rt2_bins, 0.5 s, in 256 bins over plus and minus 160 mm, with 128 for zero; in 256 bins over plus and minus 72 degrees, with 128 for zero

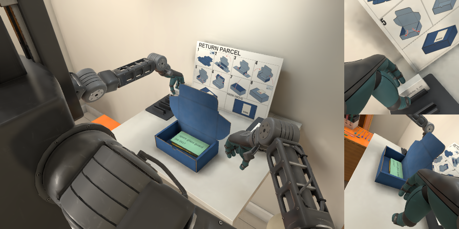R 473 -205 938, 3 6 -100, 38 92 6, 41, tips 15 19 124, 21 75 126, 4 75 126, -13 75 122. L 771 310 881, -1 0 -100, -100 4 1, 32, tips 15 -23 124, 21 -70 126, 4 -70 125, -13 -71 122. Base. Camera -42 -448 1525, 58 57 -58, 66 -74 -8

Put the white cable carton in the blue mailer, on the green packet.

0 128 128 128 128 128 128 145 128 128 128 128 128 128 128 128 128 128 128 128 128 128 126 128 128 128 217 128 124 128 128 134 128 128 133 128 128 133 128 128 128 128
